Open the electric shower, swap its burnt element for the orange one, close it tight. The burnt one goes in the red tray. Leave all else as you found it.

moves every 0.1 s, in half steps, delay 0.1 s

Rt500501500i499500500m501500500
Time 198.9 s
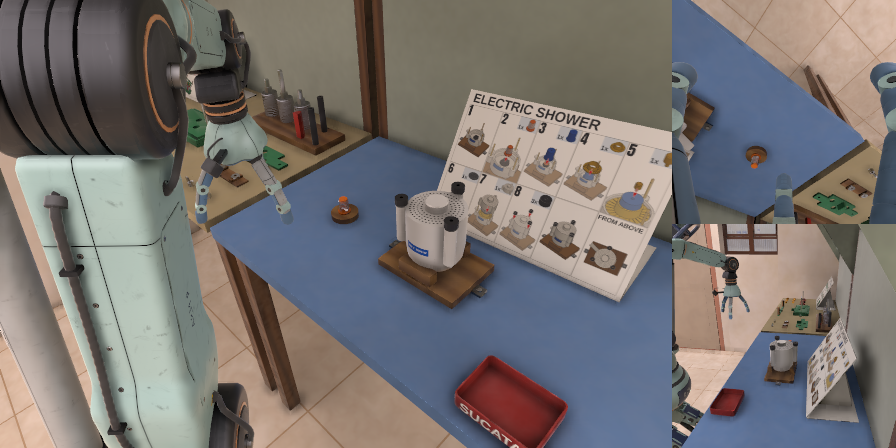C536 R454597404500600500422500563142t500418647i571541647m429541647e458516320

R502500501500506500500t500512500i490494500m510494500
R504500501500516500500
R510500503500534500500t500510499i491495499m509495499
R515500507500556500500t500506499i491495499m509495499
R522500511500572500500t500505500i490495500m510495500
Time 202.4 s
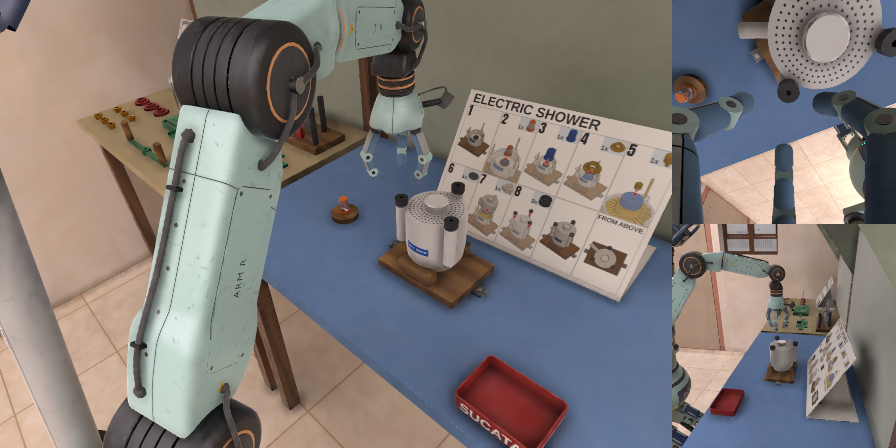C536 R517604429500600500474500404055t500464647i530518647m469518647e475530355

R504530495t500503500i498499500m502499500
R505550497501500498500t500511497i486492495m514492495
R504564498t500501499i498499499m502499499
R501552498t500510497i487492495m513493495
R500532500t500497501i505503502m495503502
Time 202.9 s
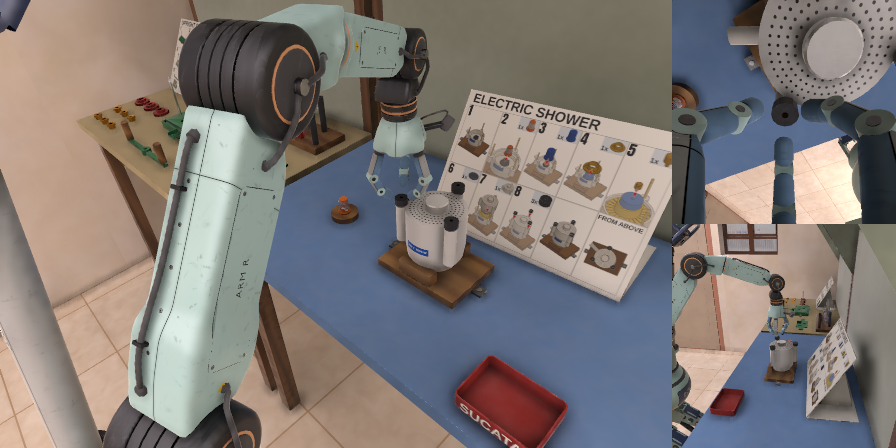C536 R518616428500600500474500404036t500472645i522513645m478513645e476531356

R500514500m495503502
Rt500495502m493504503
Rt500498501
R500500500
Rt500505500i495497500m505497500
R500500500499498502500t500512500i490494500m510494500
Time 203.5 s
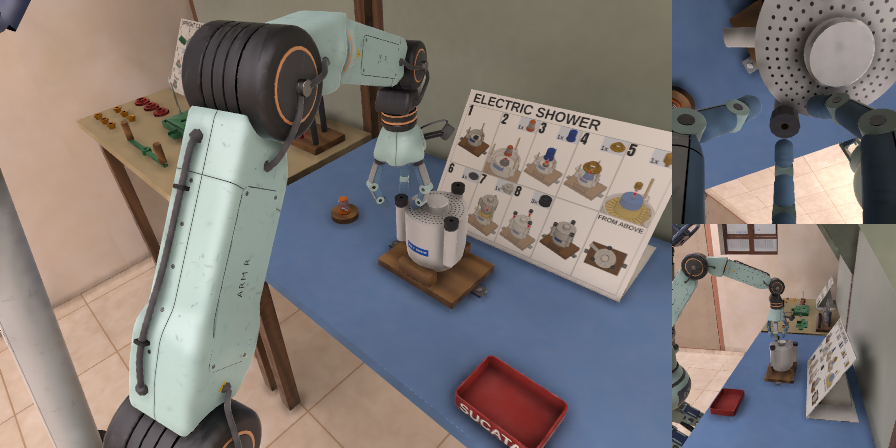C536 R518618428501600501474501404044t500470647i526515646m474515647e476532356

R500500500497496500500t500512500i490494500m510494500
R500500500498494499500t500503500i498499500m502499500
R500500500500494500500t500505497i492496496m508495496
Rt500512494i484491491m517490490
R500500500500496500500t500511495i485491492m516491491
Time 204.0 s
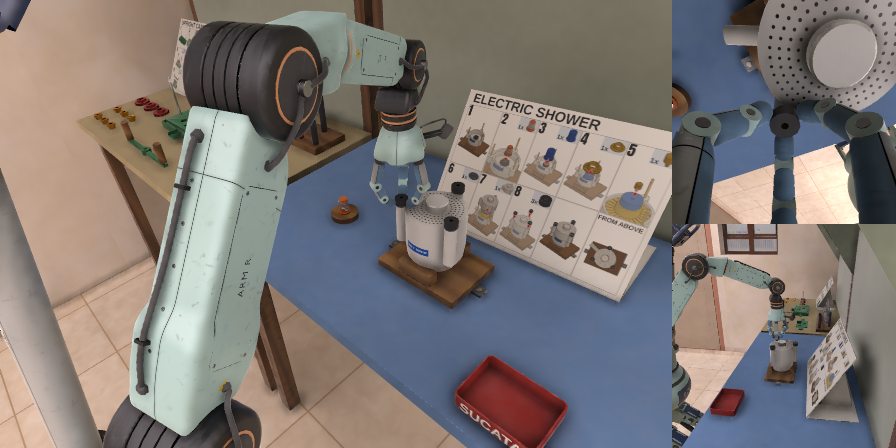C536 R518618428500600500478500403024t500481646i517510646m483510647e476532357

R500500500500494500500t500511495i485491492m517490491
R500498500500486500500t500512494i484491491m518490490
R502498501500450500500
R502498501500414500500
R500498500500396500500t500513494i484489490m519490489
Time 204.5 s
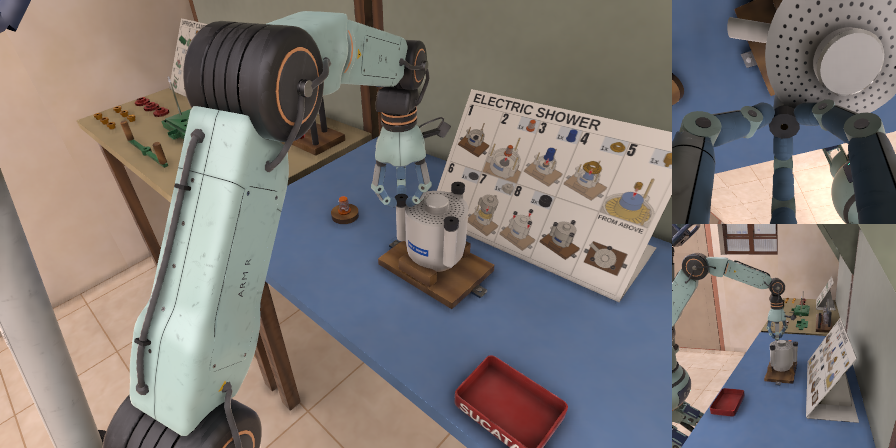C536 R518619428500600500496500400020t500483645i515510645m484509646e476532357

R500498500500394500500t500515493i482487489m522489487
R500498500500392500500t500517491i480486486m525488485
R500498500500392500500t500518490i479485485m526488483
R500498500499394502500m526488484
R502498501499392502500
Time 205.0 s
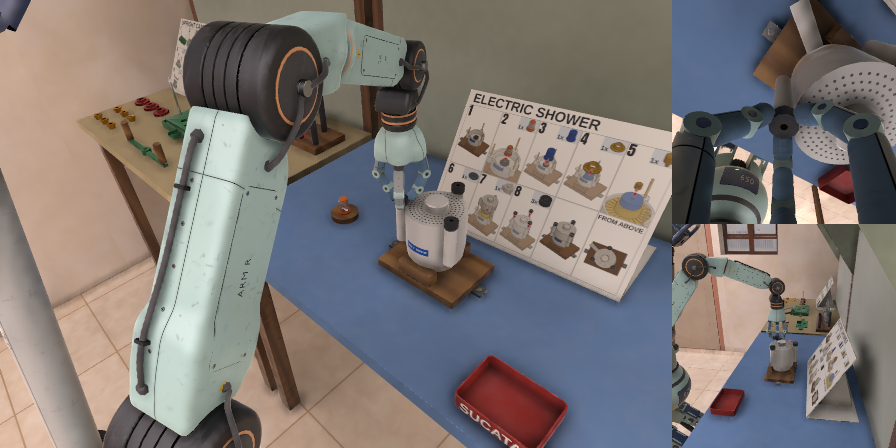C536 R518619428500600500583500444019t500483645i515509645m484508646e476532357

R502498501500394500500
R502498501500394500500
R502498501500392500500
R502498501500392500500
R502498501500392500500
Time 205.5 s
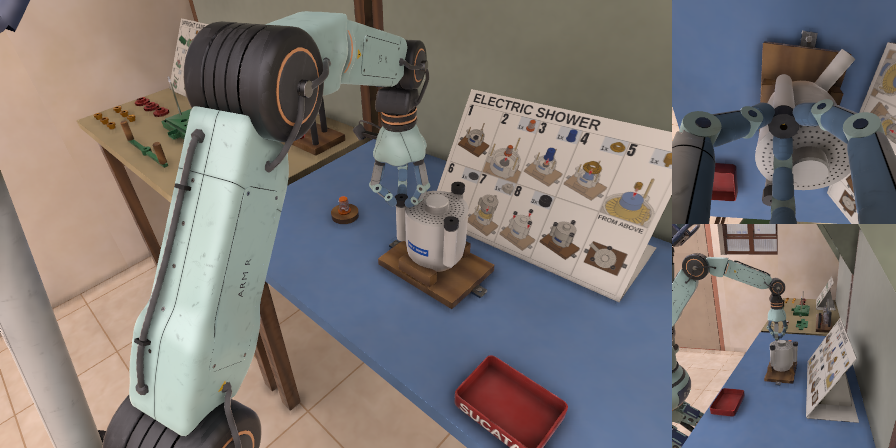C536 R518619428500600499591500542019t500482645i515509645m484508646e476532357

R502498501500392500500
R502498501500392500500
R502498501500392500500
R502498501500392500500
R502498501500392500500
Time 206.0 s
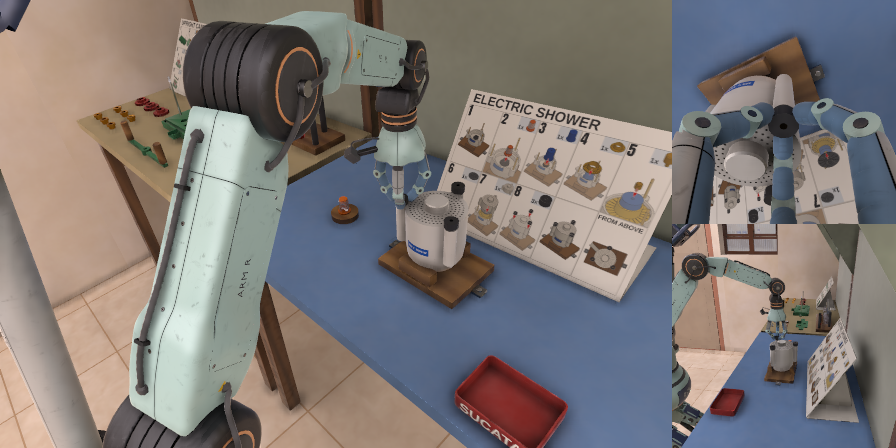C536 R518619428500600500511500599019t500482645i515508645m485508645e476532357

R502498501500392500500
R502498501500392500500
R502498501500394500500
R502498501500394500500
R502498501500392500500
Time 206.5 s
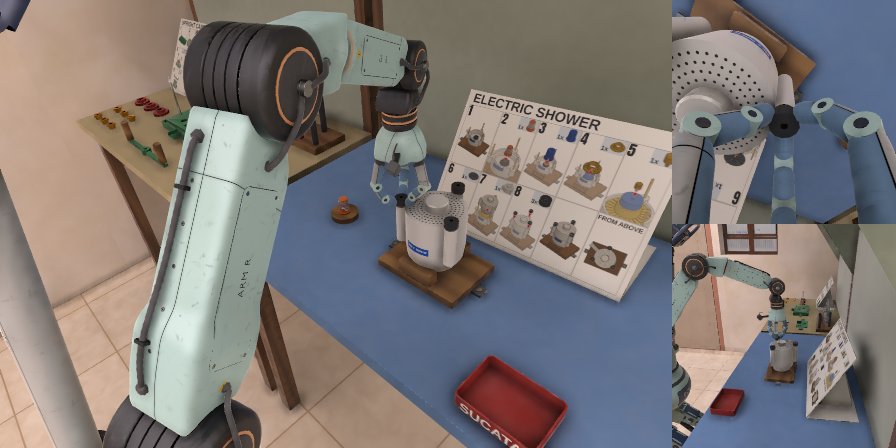C536 R518618428500600500421500561019t500482645i516508645m485508645e476532357

R502498501500392500500
R502498501500394500500
R500498500500394500500
R500498500500394500500
R502498501500400500500
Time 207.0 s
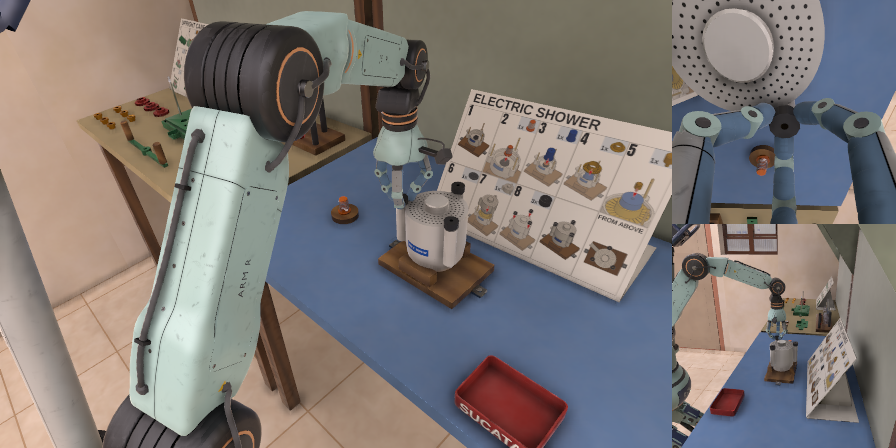C536 R518618428500600500407500464019t500483645i516508645m485509645e476532357

R502498501500436500500
hold
hold
R502498501501500498500
hold
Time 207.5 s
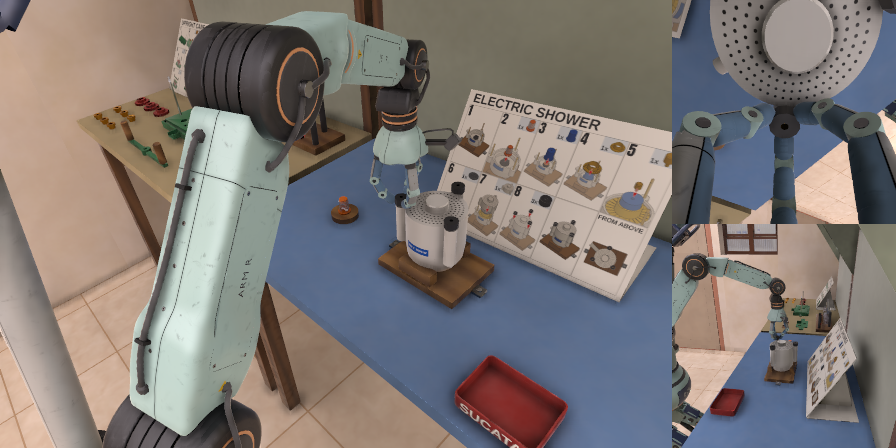C536 R518618428500600499434499425019t500483645i516509645m485509646e476532357

hold
R502498501500506500500t500513494i483489490m519490489
R502498501500510500500t500505498i494496497m507496497
R502498501500510500500t500499500i501500500m499500500
R500500500500516500500t500497500i502501500m497501500
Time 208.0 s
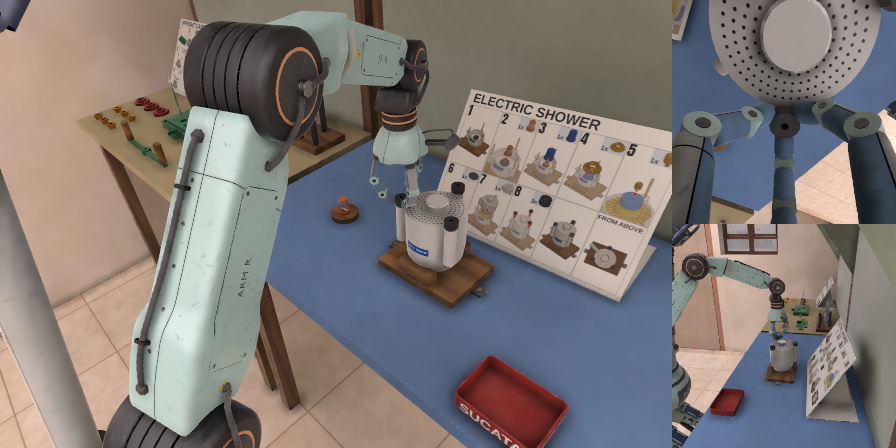C536 R518618428500600500432500427020t500483645i516509645m484509646e476532357

R500500500500552500500t500496500i503502500m497501500
R500500500500590500500
R500500500500606500500
R500500500500608500500t500498500i501501500m498501500
R500500500500608500500t500497501i502501501m497502500
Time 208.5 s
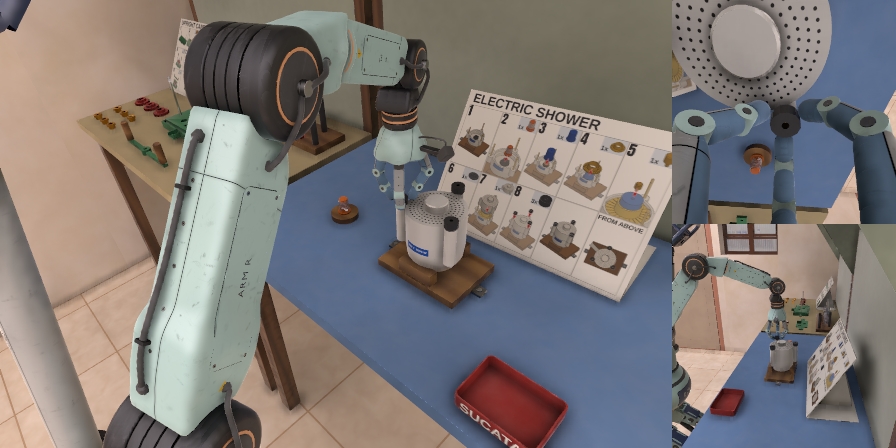C536 R518618428500600500403500477029t500478645i520511646m481511646e476532357

R500500500500608500500t500497501
R500500500500608500500i502501501
R500500500500606500500i501501500
R500500500500608500500t500499500
R500500500500606500500
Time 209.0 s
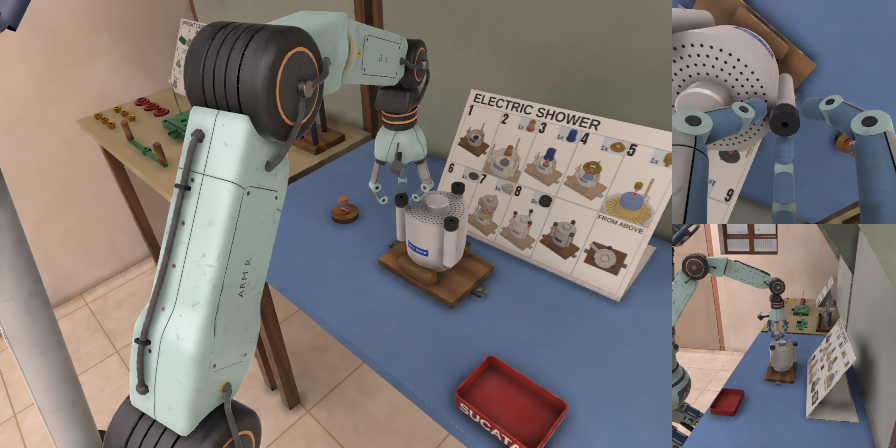C536 R518618428500600500431500572035t500475646i522512647m478513646e476532357

R500500500500608500500
R500500500500608500500
R500500500500608500500
R500500500500608500500
R500500500500608500500
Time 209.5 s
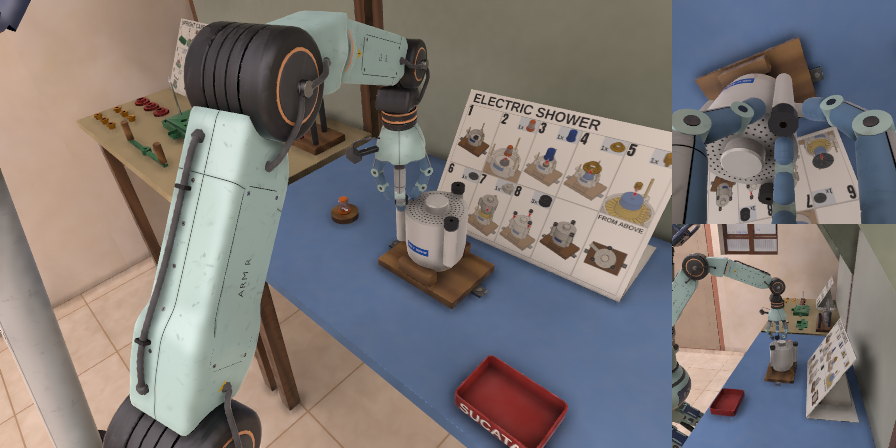C536 R518618428500600500525500597035t500474646i522513646m478513646e476532357

R500500500501608498500
R500500500501608498500
R500500500500608500500
R500500500500606500500
R500500500500608500500
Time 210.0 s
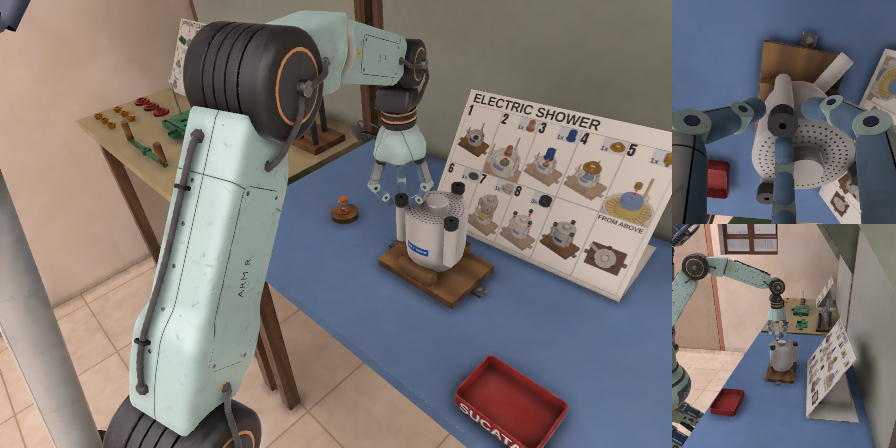C536 R518618428500600499596500528035t500474646i522513646m478513646e476532357

R500500500501608498500
R500500500501600498500
R500500500500562500500
R500500500500522500500
hold
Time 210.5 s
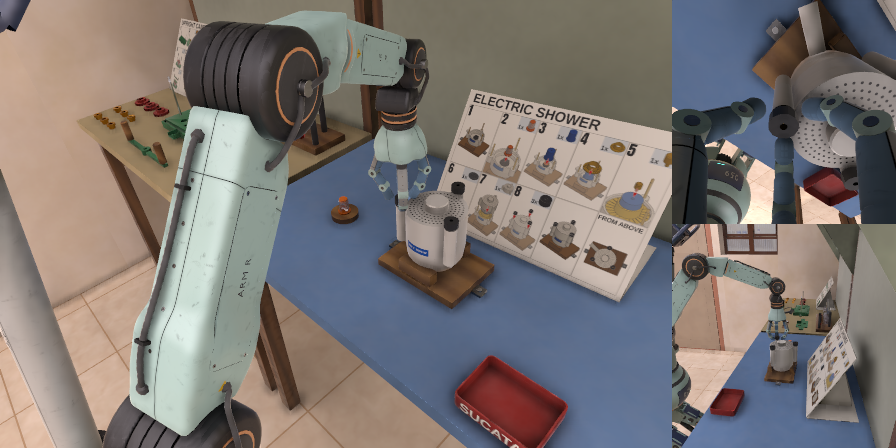C536 R518618428500600499582500443035t500474646i522513646m478513646e476532357

hold
R500500500502498501500t500505500i495497500m505497500
R500500500502494501500t500503500i498499499m502499499
R500500500500492500500t500508497i489494495m511494495
R500500500500492500500t500504500i496498500m503498500
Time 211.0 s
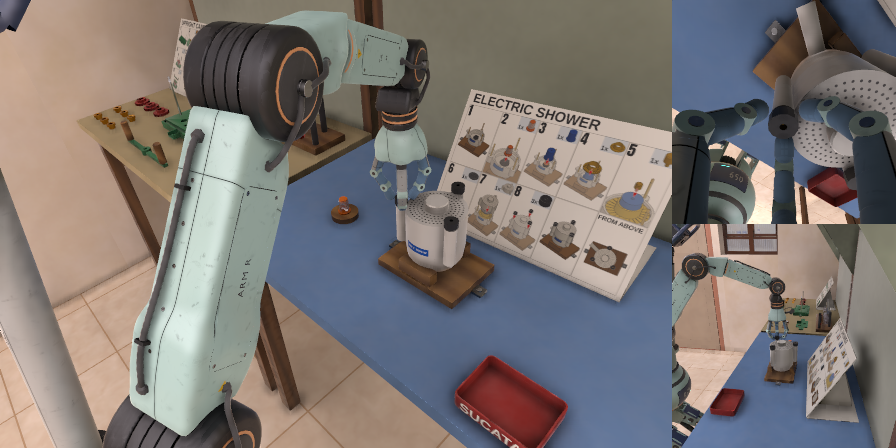C536 R518618428500600500583500444029t500477646i519511646m481511646e476532357

R500500500500494500500i499499502m497501502
R500500500500486500500t500501500i498499500m503498499
R500502500500450500500t500509495i487493492m515492492
R500502500500412500500t500512493i484490489m517490490
R500500500500396500500t500512494i485490490m517491491
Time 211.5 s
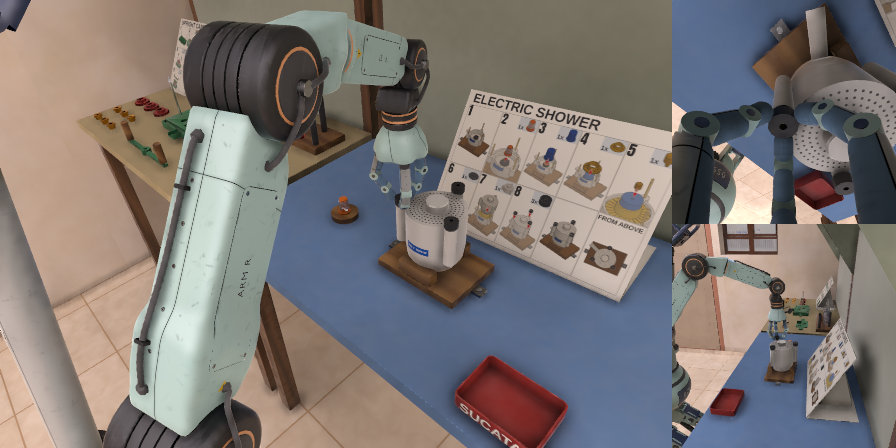C536 R518618428500600500592500462021t500481645i515509645m483509645e476532357

R500498500500392500500t500514493i483489489m519490489
R500498500500392500500t500516492i481488487m521489488
R500498500500394500500t500517491i479488486m522489487
R501498498500390500500m521489487
R501498498500392500500
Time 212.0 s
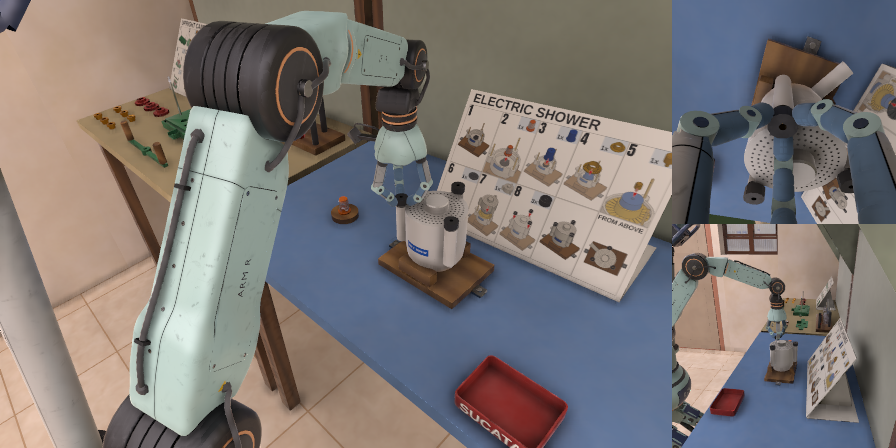C536 R518618428500600500581500559019t500482645i514508644m484509645e476532357

R500498500500394500500
R500498500500392500500
R503498500500392500500
R503498500500392500500
R502498501500392500500
